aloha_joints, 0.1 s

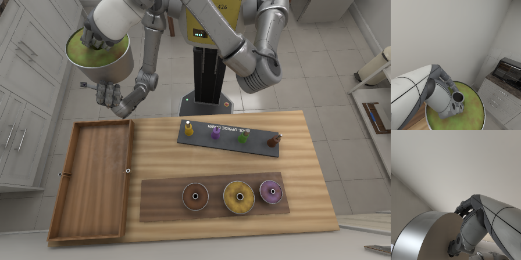R joints 23 14 8 105 -39 40 -136, 558 -254 536, -27 40 88, 93 34 13, 68, tips 12 8 134, 25 93 136, 6 93 135, -11 94 131. L joints 95 13 -33 102 60 -88 101, 515 -257 622, -18 -69 -70, -97 26 -1, 16, tips 15 -28 134, 17 -72 135, 7 -49 67, -11 -47 60. Torso joints 810. Base. Camera 852 42 937, -38 -7 -92, -14 99 -1
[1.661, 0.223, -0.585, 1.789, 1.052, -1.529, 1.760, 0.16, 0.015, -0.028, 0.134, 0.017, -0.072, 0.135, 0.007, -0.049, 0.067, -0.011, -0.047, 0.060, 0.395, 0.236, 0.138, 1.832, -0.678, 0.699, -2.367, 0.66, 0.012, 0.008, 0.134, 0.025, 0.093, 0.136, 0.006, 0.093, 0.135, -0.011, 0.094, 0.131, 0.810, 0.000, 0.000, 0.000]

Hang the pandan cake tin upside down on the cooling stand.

[1.662, 0.223, -0.583, 1.789, 1.053, -1.530, 1.760, 0.01, 0.019, -0.054, 0.126, 0.020, -0.047, 0.126, 0.007, -0.048, 0.068, -0.011, -0.046, 0.060, 0.395, 0.236, 0.138, 1.833, -0.678, 0.698, -2.367, 0.58, 0.013, 0.013, 0.134, 0.025, 0.089, 0.136, 0.006, 0.088, 0.135, -0.011, 0.089, 0.131, 0.810, 0.000, 0.000, 0.000]
